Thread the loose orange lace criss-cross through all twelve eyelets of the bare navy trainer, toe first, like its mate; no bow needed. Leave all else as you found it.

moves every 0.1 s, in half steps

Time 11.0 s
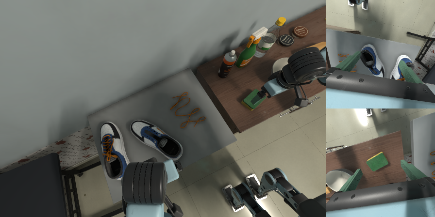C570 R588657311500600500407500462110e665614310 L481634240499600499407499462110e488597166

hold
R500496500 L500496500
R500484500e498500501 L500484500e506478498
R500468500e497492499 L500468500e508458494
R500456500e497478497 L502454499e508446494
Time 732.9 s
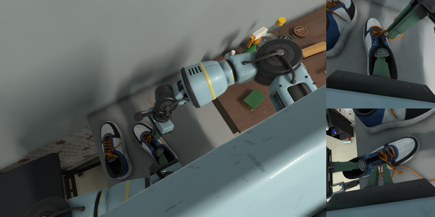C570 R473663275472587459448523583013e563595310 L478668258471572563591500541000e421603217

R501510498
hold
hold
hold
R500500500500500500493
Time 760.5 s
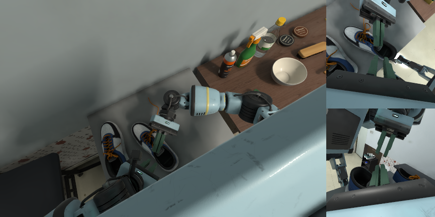C570 R476650258470499405420446526003e568645297 L472646249523591536585499448016e400580183

R530488468501480530500 L492498494505536494500
R530490468500482527500 L496500495505532494500e488526476
R528490472499484524500 L497500496502522496500e482564482
R524492474499488520500 L496500498
R515496483499492511500
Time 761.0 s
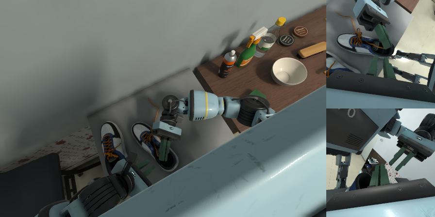C570 R483647250486494401431429514003e568648294 L470646248534589531571498429016e397590177

L500498500502500501500
hold
R500500500500500500500
hold
L500500504501498498500
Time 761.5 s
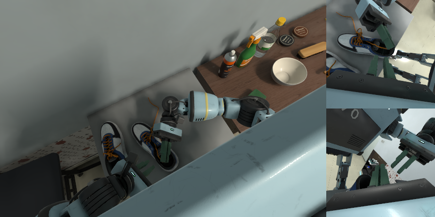C570 R484647249488493401433427513003e567648294 L470646248534588532571498429016e397589177

L502496510504498497500
L502494519508496497500
L502490526512494495500
L502484535515492492500
L502478544521490490500
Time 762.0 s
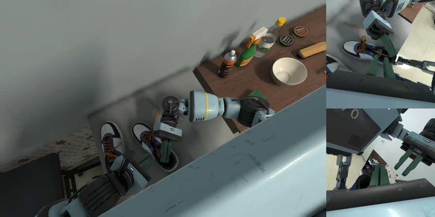C570 R484647250488493401433427513003e567648294 L471644254536584541574501432016e397591177

L503472551524488488500
L506466555528488485500
L506458557531488484500
L508450558534490482500e501514503
L508442558536492478500e500514500
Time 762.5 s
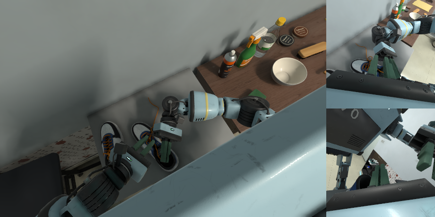C570 R484647250487494401433427513003e567648294 L473632270542562567581508442016e396594178

L510434555538494475500e500516500
L512428547541498474500e500520500
L515424537541504474500e500522500
L518422527540508475500e500522500
L521420515540512475500e500522500
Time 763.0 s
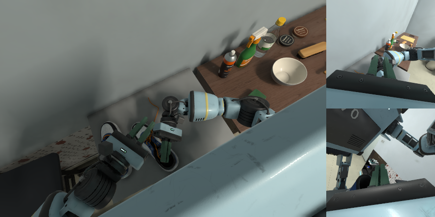C570 R484647249488494401433427513003e567648294 L476615280552528581582509444016e396599178

L524426501537518476500e502524501
L525432490535524480500e499526497
L525440477533528483500
L529452465531532489500e501526498
L528468458527536496500e501524498
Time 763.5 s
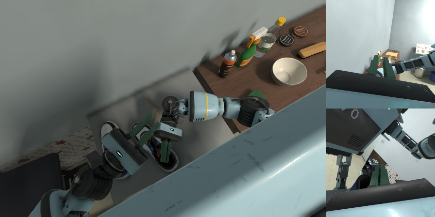C570 R484647249488493401433427513003e567648294 L485597275574492567567517428016e397604178

L527486451521538502500e503524499
L526502446516538508500e502524496
L521520446511538513500e502522496
L514536447508538520500e503520499
L508550450503534524500e503520499
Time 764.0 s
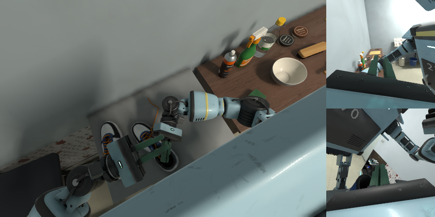C570 R484647250487493401433427513003e567648294 L490601261593496536535532412016e397610177

L501562455499530529500e502520496
L494568459494526533500e504516497
L486576466491522536500e502514496
L477580470488518537500e503516499
L470578475488514537500e503514499
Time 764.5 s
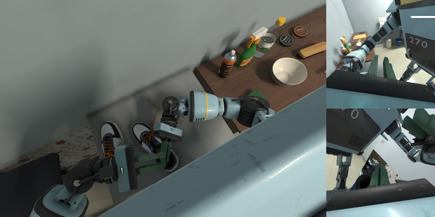C570 R484647249488493401433427513003e567648294 L486621251595527515506530405016e398615176

L466572483488510537500e503512499
L463570485486506536500e503510499
L462564487485502533500e503510499
L461558489486500531500e501508498
L463548492488500528500e503508499
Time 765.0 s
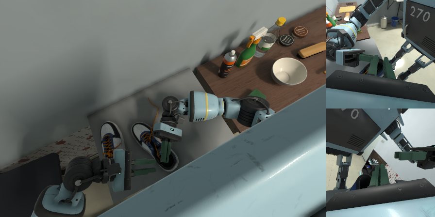C570 R484647249488493401433427513003e567648294 L476638247583556506495518402016e398618175

L467540494488498523500e503506499
L471532494490498520500e501504498
L476526494493498514500e500504500
L483518498495498511500e500504500
L491510500
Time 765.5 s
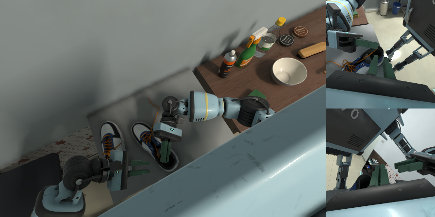C570 R484647249488493401433427513003e567648294 L470645246574567503495510401016e398620174

hold
hold
hold
L502500501506512492500
L503498504514522482500
L505500507515526476500
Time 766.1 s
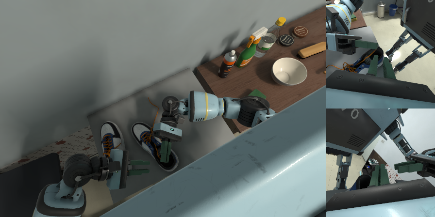C570 R484647249487494401433427513003e567648294 L470645246578562500488515402016e399622175

L505500507516528474500
L505502507516528474500
L506502510515526476500
L508502511515526476500
L507504513513526475500
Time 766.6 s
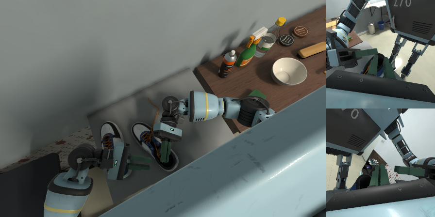C570 R484647249488494401433427513003e567648294 L472645249589544486470533411016e405631182

L507504513513526475500
L507504513516526474500
L507504513516526474500
L507504513514524478500
L507502508507516486500
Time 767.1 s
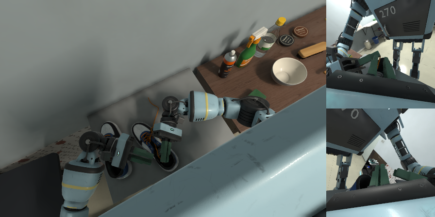C570 R484647250488494401433427513003e567648294 L473646252591526468459552425016e413637193

hold
hold
L498500499
hold
hold
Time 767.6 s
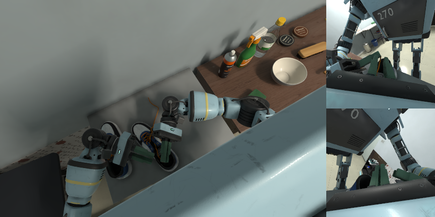C570 R484647250488493401433427513003e567648294 L474647253591524466459553426016e415638194

L503520511504502502500
L507540522506502501500
L511544522506502501500
L512538515505502503500
L518530509505502503500
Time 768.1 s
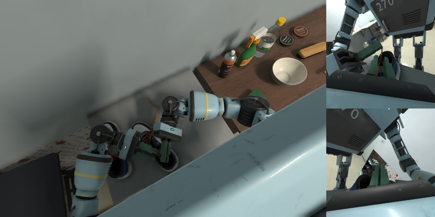C570 R484647250488493401433427513003e567648294 L476655257590526466457556429016e419640198

L521522504
L513512500
L504504500500500500500e497496501
hold
L497498501500500500490
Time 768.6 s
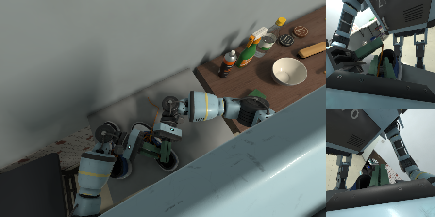C570 R484647250488493401433427513003e567648294 L478658257590527465456556430016e420640199

hold
L500500500
hold
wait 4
R500500500500500500513
hold
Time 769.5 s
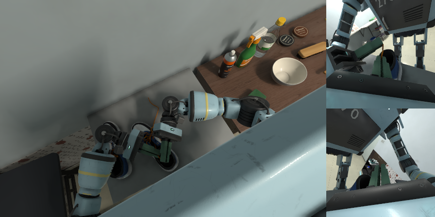C570 R484647250488494401433427513012e567648294 L478658257590527465456556430003e420640199

hold
hold
R501502512501502498485
R505504534505502496500
R507504544510504489500 L496492503496492498500
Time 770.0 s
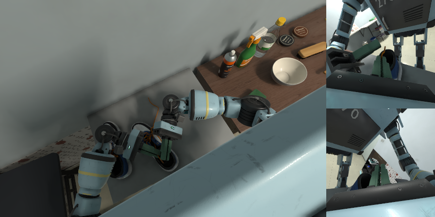C570 R484647251487494401432428513004e568647295 L478658257590527465456556430003e420640199

R505502534516510481500 L488478505490482493500
R505502521522512475500 L482468504486474488500
R505500516525512473500 L481466506484470487500
R503498515525512473500 L481470506483468489500
R503496515524514472500 L480472508485470490500
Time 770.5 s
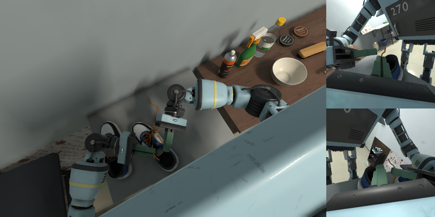C570 R485648259478518404419443508000e574638301 L475651259597516485479550416003e415642190

R505494516524514472500e518450525 L478474507486470488500
R506494514524512472500e515448523 L477478506486470488500
R504492513524512474500 L478482504484470487500
R503494513524512474500 L478484504484470487500
R503492511524512472500 L476486503486468488500
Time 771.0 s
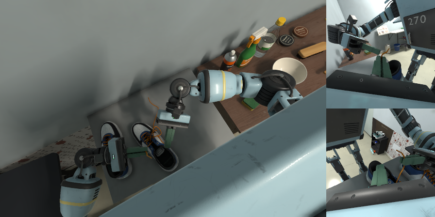C570 R487646263475545414407463507000e577625307 L469645260599506511508538408003e410644177

R506492510524514472500 L473486504486468488500
R505492512524514474500 L470484505486470488500
R504494509524512474500 L470480507484470487500
R504494509524512472500 L465474507484470487500
R504496506524512472500 L460468508486470488500e482480457
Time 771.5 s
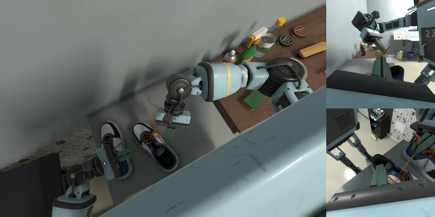C570 R488645265479566428402483513000e576613310 L462641262593499536536525410003e407643163

R504498506523514473500e481452506 L456462511486470488500
R502500505521516477500 L453454512486470488500
R500500504516522481500 L451446508485470490500
R497502501511530488500 L447438502485470490500
R495502502508536493500 L449436498488474489500
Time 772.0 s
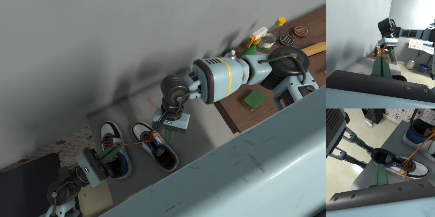C570 R488644266485582445404501528000e573604311 L449629264579497561561508422003e402635152

R491502500507538495500 L460444495491482491500
R489502499507538495500 L475462496496488495500
R490502497507536495500 L489484499
R490502497507536495500
R490502497507538495500e497474501 L500500500
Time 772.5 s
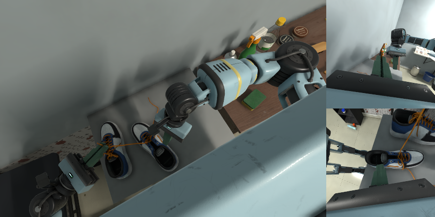C570 R486645266472587460421503562000e575600311 L442618263570497571571501430003e400629148

R489502495507538495500
R489502495507538495500
R491502495507538495500
R490502497507538495500
R490502497504536500500
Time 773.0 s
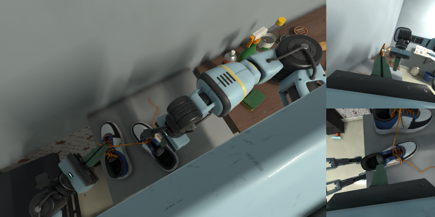C570 R483646265465591478448501585000e572594311 L442618263570497571571501430003e400630148

R489502495501536507500
R488502496501536512500
R487502495500536513500
R488502494500536513500
R488504494500536513500e489506499
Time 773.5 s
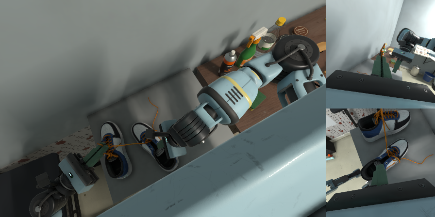C570 R480647264451587492479497598000e571595311 L442618263570497571571501430003e400630148

R487506495499536515500e482510495
R487506495499538515500
R489508495500536513500 L500502500498500499500
R492508494500536513500 L500500500
R493510496500536513500
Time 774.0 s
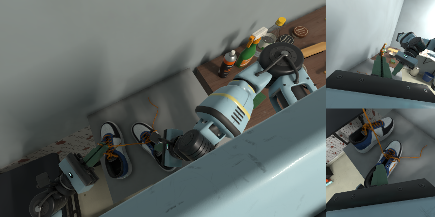C570 R477648262441580511513496599000e565600310 L442619263570497571571500430003e400629148

R494512495500536513500
R497514496500536513500e461530489
R500516496500536513500e462530487
R503532495501528512500e469538486
R506554492
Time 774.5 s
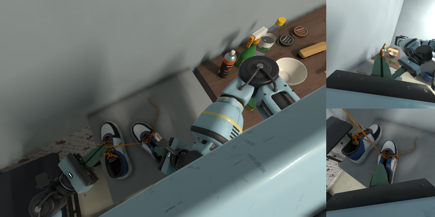C570 R476653261437572530543500590000e556609307 L442618263570497571571500430003e400629147

R508556493500504500500
R505530496
hold
hold
hold
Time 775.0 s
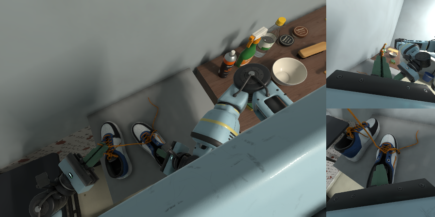C570 R477661260438572531545500589000e555615306 L442618263570497571571500430003e400629148

hold
hold
hold
hold
L490482497
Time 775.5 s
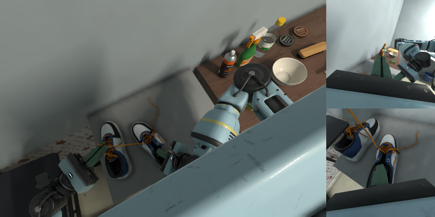C570 R477661260438572531545500589000e555615306 L442618263570497571571500430003e400629148

L480464494
L475458492
L478462491
L485476494
hold
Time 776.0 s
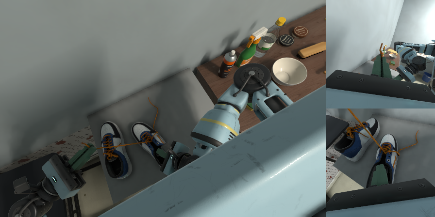C570 R477660260438572531545500589000e555615306 L436610262570497571571500430003e398625146

L500498500
hold
hold
hold
hold
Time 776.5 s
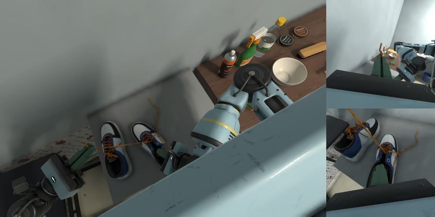C570 R477661260438572531545500589000e555615306 L436609262570497571571500430003e398625146

hold
L497496501
L496492500
L494490499
L493490496
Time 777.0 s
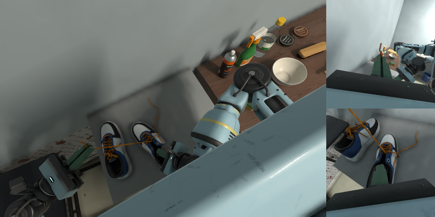C570 R477661260438572531545500589000e555615306 L436608262570497571571500430003e398624146

L495490497
L495490497
L494490499
L494490499
L495490497
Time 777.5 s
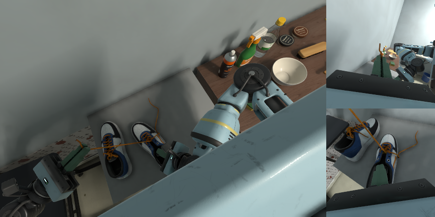C570 R477661260438572531545500589000e555615306 L434605261570497571571500430003e398623146

L495490497
L495490497
L494490499
L494490499
L500500500
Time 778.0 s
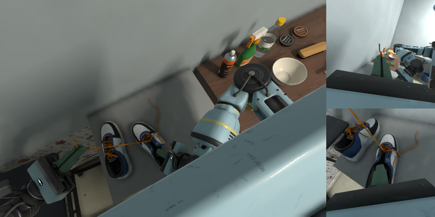C570 R477661260438572531545500589000e555615306 L433603261570497571571500430003e397622146

hold
hold
hold
hold
hold
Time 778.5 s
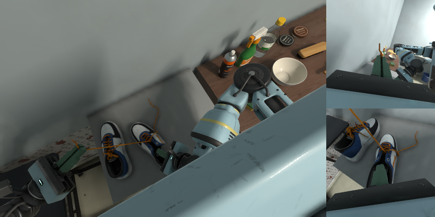C570 R477660260438572531545500589000e555615306 L433603261570497571571500430003e397622146

hold
hold
hold
hold
L498538508490500511500
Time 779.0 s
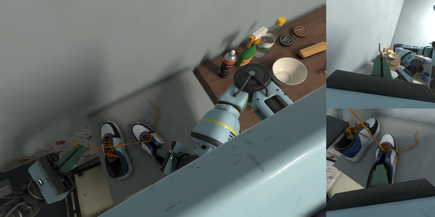C570 R477661260438572531545500589000e555615306 L433603261570497571571500430003e397622146

L497576514477498522500
L500588518473498527500
L503586515471496526500
L507582513471496526500
L509576509473496527500
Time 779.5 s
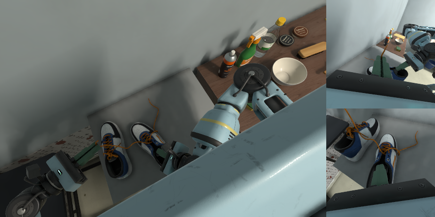C570 R477661260438572531545500589000e555615306 L433625264566528570573499432003e396618149

L512574508473496527500
L514570507471496526500
L517564506471498526500
L521560504473500527500
L530560495473504527500e498480539
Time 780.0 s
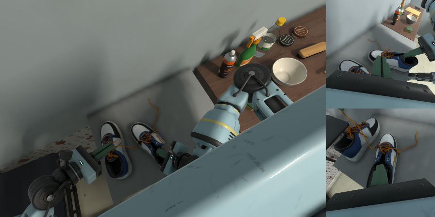C570 R477661260438572531545500589000e555615306 L437643266554559560574500433003e395614157

L540558487474510525500e499482542
L548550482476514524500
L546542481476516524500
L536526487476520524500
L523516494477524519500
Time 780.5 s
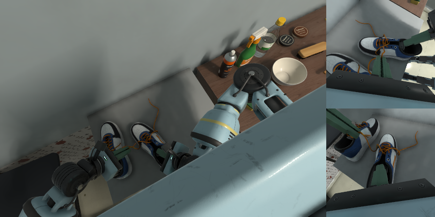C570 R477660260438572531545500589000e555615306 L448655262544582538565500424003e395610170

L517512498477524518500
L514512498477526518500
L513508500479526519500
L512508499477526518500
L510508498478526516500
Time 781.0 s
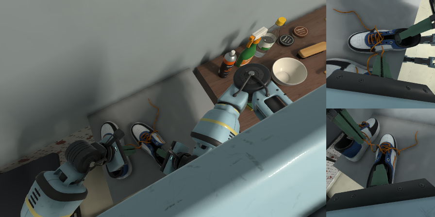C570 R477660260438572531545500589000e555615306 L451658262535593510546492412003e400606186

L509506500480526517500
L507506499479526519500
L504504500479526519500
L503504499477524518500
L502502501477524518500
